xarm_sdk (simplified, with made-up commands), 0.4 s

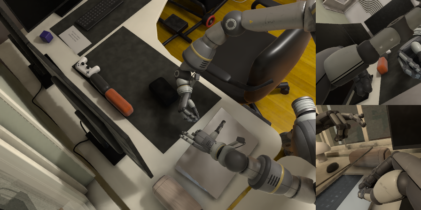R 688 -91 97, -51 70 -50, 70 68 25, 0, tips 13 34 105, 18 43 106, 4 42 106, -10 43 102, -24 44 92. L 694 24 166, 32 -48 -82, -63 53 -56, 0, tips 104 -16 34, 16 -26 80, 4 -29 81, -11 -93 101, -30 -101 75. Camera 686 522 1252, 11 -52 -85, -98 8 -18
right.set_servo_cartesian([687.8, -90.5, 97.2, 153.6, -56.2, 156.6])
right.set_gripper_position(0)
right.move_thumb(12.9, 33.6, 105.0)
right.move_index(17.6, 43.1, 105.8)
right.move_middle(3.6, 41.9, 105.5)
right.move_ring(-10.3, 42.6, 102.4)
right.move_little(-23.5, 43.8, 91.8)
left.set_servo_cartesian([693.6, 24.2, 165.9, -145.4, -7.5, -135.3])
left.set_gripper_position(0)
left.move_thumb(103.6, -15.8, 34.4)
left.move_index(16.0, -26.3, 80.2)
left.move_middle(4.4, -28.8, 81.2)
left.move_ring(-10.6, -93.4, 101.0)
left.move_little(-29.8, -100.7, 75.2)

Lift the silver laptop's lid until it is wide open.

right.set_servo_cartesian([671.8, -87.3, 79.1, 152.4, -53.7, 165.5])
right.move_thumb(14.1, 48.0, 99.2)
right.move_index(17.2, 34.1, 102.1)
right.move_middle(3.4, 38.4, 103.7)
right.move_ring(-10.3, 43.0, 102.4)
right.move_little(-23.4, 43.6, 91.8)
left.set_servo_cartesian([701.9, 12.3, 146.3, -151.8, -0.4, -134.9])
left.move_thumb(103.9, -15.8, 34.4)
left.move_index(16.0, -26.2, 80.1)
left.move_middle(4.4, -28.8, 81.1)
left.move_ring(-10.6, -94.1, 101.1)
left.move_little(-29.8, -100.8, 75.2)
